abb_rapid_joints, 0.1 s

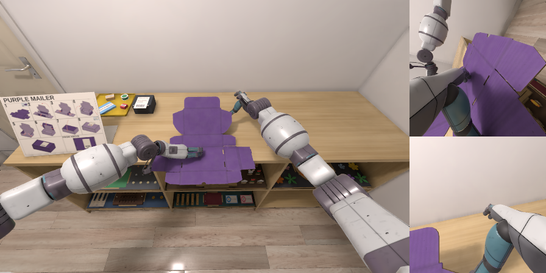R joints 50 27 -38 74 31 -37 64, 911 -145 93, 32 59 -74, 92 -38 9, 119, tips 20 -44 130, 30 160 131, 6 160 132. L joints 47 49 -64 103 60 -31 -56, 643 126 -2, 57 -1 -82, -1 100 -2, 119, tips 18 45 129, 26 -161 129, 6 -160 132. Torso joints 551. Base. Head 0 48. Camera 126 0 709, 67 0 -74, 0 -100 0
T_ROB_R: MoveAbsJ [50.1,26.5,-38.2,73.8,31.3,-37.5,64.5], vmax, fine, tool0;
T_ROB_R: g_MoveTo 119.0;
T_ROB_R: Set_thumb [20.5,-44.4,129.9];
T_ROB_R: Set_index [30.0,159.6,130.6];
T_ROB_R: Set_middle [5.6,160.2,131.6];
T_ROB_L: MoveAbsJ [46.8,49.2,-63.7,103.2,60.0,-30.9,-55.9], vmax, fine, tool0;
T_ROB_L: g_MoveTo 119.0;
T_ROB_L: Set_thumb [18.1,45.0,129.3];
T_ROB_L: Set_index [25.9,-161.2,128.8];
T_ROB_L: Set_middle [5.7,-160.3,131.6];
Set_torso [550.9];
Set_base [0.0,0.0,0.0];
Set_head [0.2,48.3];

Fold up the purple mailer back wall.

T_ROB_R: MoveAbsJ [50.4,29.8,-38.9,81.0,35.5,-41.8,63.5], vmax, fine, tool0;
T_ROB_R: Set_thumb [22.8,-46.3,128.6];
T_ROB_R: Set_index [29.9,160.2,130.9];
T_ROB_L: MoveAbsJ [46.7,48.1,-63.9,102.0,57.4,-31.7,-55.2], vmax, fine, tool0;
T_ROB_L: Set_thumb [29.1,43.0,131.3];
T_ROB_L: Set_index [39.9,-150.2,136.8];
T_ROB_L: Set_middle [5.7,-160.8,131.3];
Set_torso [548.8];
